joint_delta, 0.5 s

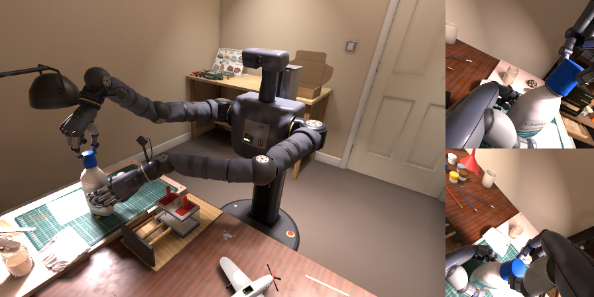R joints 95 20 -42 45 53 -91 -1, 727 -230 232, 0 -2 -100, 96 27 -1, 16, tips 16 25 125, 16 67 125, 6 45 63, -10 43 56, -22 42 51. L joints 86 -5 -89 59 25 -40 141, 720 -217 105, 36 -83 -42, -92 -39 0, 69, tips 15 -5 125, 21 -88 126, 4 -88 125, -12 -88 121, -27 -87 110. Torso joints 460. Base. Camera 995 459 593, -72 -52 -47, -60 80 4

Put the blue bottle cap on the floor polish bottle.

R499499500498500501499485t501514497i502485496m500500500r500499500l501499501 L500499500499501501499480t500490500i500510500m500513500r500513500l499508499 B500500500
